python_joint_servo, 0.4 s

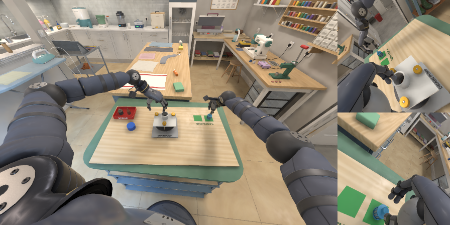R joints 75 3 -87 35 -114 44 -156, 753 -34 93, 0 0 -100, 96 27 0, 28, tips 15 26 125, 24 68 125, 6 68 125, -10 40 66, -21 39 59. L joints 85 61 -94 89 117 -57 -54, 547 278 178, 0 1 -100, -33 94 0, 67, tips 15 -6 125, 24 -87 126, 6 -87 125, -10 -40 66, -21 -39 60. Torso joints 793. Base. Head 22 46. Camera 125 31 646, 65 26 -72, 38 -93 0
right.servo_j([1.314, 0.058, -1.523, 0.614, -1.993, 0.772, -2.725])
right.gripper.move(0.028)
right.move_thumb(0.015, 0.026, 0.125)
right.move_index(0.024, 0.068, 0.125)
right.move_middle(0.006, 0.068, 0.125)
right.move_ring(-0.010, 0.040, 0.066)
right.move_little(-0.021, 0.039, 0.059)
left.servo_j([1.491, 1.073, -1.641, 1.553, 2.039, -0.988, -0.935])
left.gripper.move(0.067)
left.move_thumb(0.015, -0.006, 0.125)
left.move_index(0.024, -0.087, 0.126)
left.move_middle(0.006, -0.087, 0.125)
left.move_ring(-0.010, -0.040, 0.066)
left.move_little(-0.021, -0.039, 0.060)
torso.move(0.793)
base.move(0.000, 0.000, 0.000)
head.move(0.385, 0.799)

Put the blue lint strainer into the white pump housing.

right.servo_j([1.318, 0.067, -1.525, 0.631, -1.997, 0.778, -2.715])
right.gripper.move(0.027)
right.move_index(0.024, 0.068, 0.126)
left.servo_j([1.548, 1.315, -1.766, 1.876, 1.458, -0.718, 0.060])
torso.move(0.790)
